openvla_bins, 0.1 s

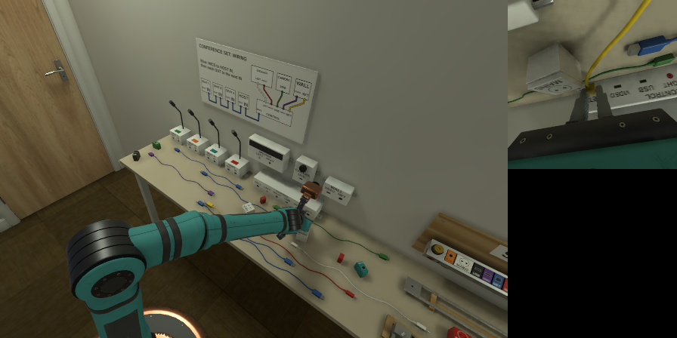R 209 214 1046, 41 16 90, -79 -43 43, 15. Base. Camera 880, 5 -76 -65

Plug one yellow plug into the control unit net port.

128 129 129 128 128 128 0 128 128 128
